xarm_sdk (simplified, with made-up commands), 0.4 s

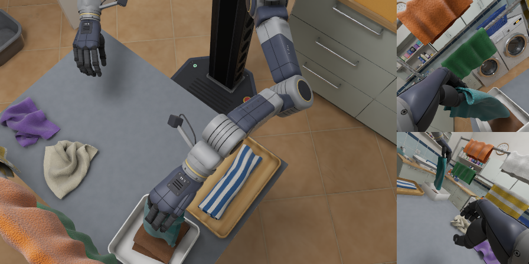R 492 -102 192, 35 37 -86, 74 46 50, 50, tips 15 14 124, 21 79 126, 4 80 126, -12 80 121, -27 82 110. L 721 345 318, 38 -5 -92, -91 12 -39, 1, tips 14 -43 123, 22 -55 127, 4 -63 126, -12 -72 121, -27 -77 109. Base. Camera 766 494 1099, -30 -23 -93, -61 79 0
right.set_servo_cartesian([492.2, -102.4, 191.9, 149.9, -6.6, 125.8])
right.set_gripper_position(445)
right.move_thumb(15.0, 14.2, 124.2)
right.move_index(21.2, 79.3, 125.5)
right.move_middle(4.1, 79.6, 125.5)
right.move_ring(-12.4, 80.0, 121.4)
right.move_little(-27.5, 81.9, 109.7)
left.set_servo_cartesian([720.9, 345.2, 317.7, -157.3, 0.1, -97.2])
left.set_gripper_position(6)
left.move_thumb(13.5, -43.0, 123.0)
left.move_index(22.5, -54.9, 126.9)
left.move_middle(4.0, -62.5, 125.6)
left.move_ring(-12.4, -72.0, 121.3)
left.move_little(-27.4, -76.7, 109.2)
base.move(0.0, 0.0, 0.0)

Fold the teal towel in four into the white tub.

right.set_servo_cartesian([492.4, -102.6, 191.7, 149.9, -6.6, 125.8])
right.set_gripper_position(444)
right.move_thumb(15.1, 13.6, 124.0)
right.move_index(21.3, 79.2, 125.6)
right.move_middle(3.6, 79.3, 125.6)
right.move_ring(-12.3, 79.9, 121.2)
right.move_little(-27.4, 82.1, 109.7)
left.set_servo_cartesian([685.9, 344.6, 333.9, -158.0, 0.1, -98.2])
left.set_gripper_position(0)
left.move_thumb(19.9, -73.3, 106.4)
left.move_index(18.7, -30.7, 116.0)
left.move_middle(4.0, -62.0, 125.5)
left.move_ring(-12.2, -71.2, 121.9)
left.move_little(-27.3, -76.8, 109.2)
base.move(-0.1, 0.2, 0.0)
